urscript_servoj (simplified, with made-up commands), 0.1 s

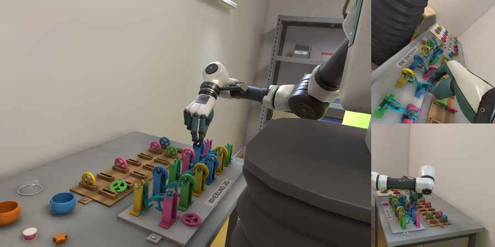R joints 19 45 65 -98 102 76, 395 -367 93, -1 7 -100, -1 100 7, 2, tips 15 37 123, 24 54 125, 7 54 125, -10 43 56, -22 42 51. Torso joints 369. Base. Camera 93 383 359, 41 -87 -26, -89 -45 10
servoj([0.3295, 0.7919, 1.1398, -1.7065, 1.7767, 1.3287])
rq_move(250)
set_thumb([0.015, 0.037, 0.123])
set_index([0.024, 0.054, 0.125])
set_middle([0.007, 0.054, 0.125])
set_ring([-0.010, 0.043, 0.056])
set_little([-0.022, 0.042, 0.051])
set_torso([0.369])
set_base([0.000, 0.000, 0.0000])

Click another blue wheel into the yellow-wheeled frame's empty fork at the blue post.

servoj([0.3306, 0.7987, 1.1530, -1.6980, 1.7818, 1.3414])
rq_move(254)
set_thumb([0.017, 0.057, 0.116])
set_index([0.022, 0.043, 0.120])
set_middle([0.005, 0.043, 0.119])
set_little([-0.021, 0.042, 0.051])
